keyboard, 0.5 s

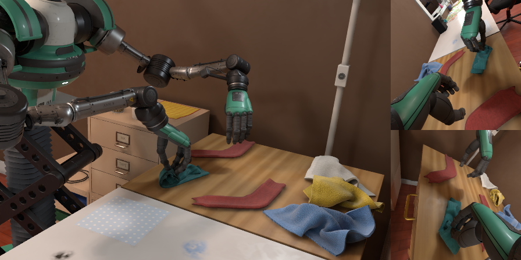R -38 453 991, -7 100 -3, 91 7 41, 1, tips 16 42 122, 21 56 125, 4 59 124, -12 56 122, -28 58 109. L 131 408 1139, 1 100 0, 1 0 100, 42, tips 15 -18 124, 21 -75 125, 4 -75 126, -13 -76 122, -27 -78 109. Base. Camera 670, 2 33 94, 100 -7 0

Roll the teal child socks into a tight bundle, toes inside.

R> s1 k7 j16 z5 thumb -1 -11 4 index 0 7 2 middle 0 2 1 ring 0 5 0 little 0 5 0
